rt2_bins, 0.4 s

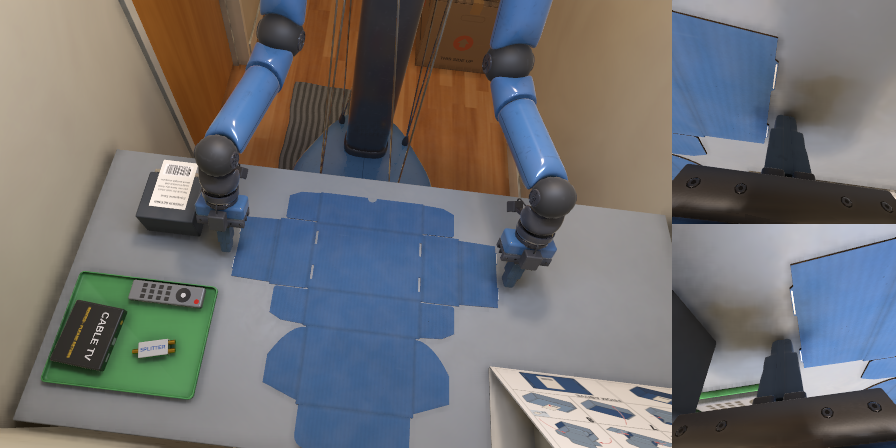R 603 -305 22, 41 0 -91, 0 100 0, 0. L 604 306 21, 41 0 -91, 0 100 0, 0. Base. Camera 923 -73 896, -41 0 -91, -11 99 5

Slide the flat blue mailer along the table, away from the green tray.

0 129 129 121 128 128 128 255 128 127 121 128 128 128 254 128 128 128
